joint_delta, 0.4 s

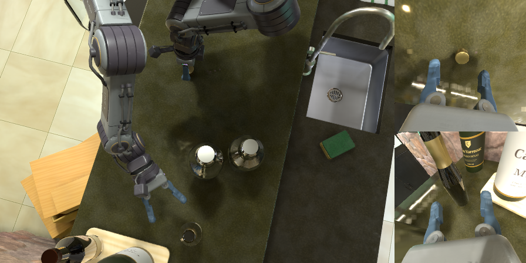R joints 107 -9 -22 87 -33 45 -8, 572 -197 136, 87 27 -42, 30 -96 0, 72. L joints 102 -20 66 109 60 -2 105, 189 -51 77, -1 0 -100, -92 39 1, 72. Torso joints 787. Base. Camera 615 -120 1053, -22 4 -97, 25 97 -1

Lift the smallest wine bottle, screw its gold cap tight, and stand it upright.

R442505530430535539504500 L436502499478537541528500 T499 B500500500
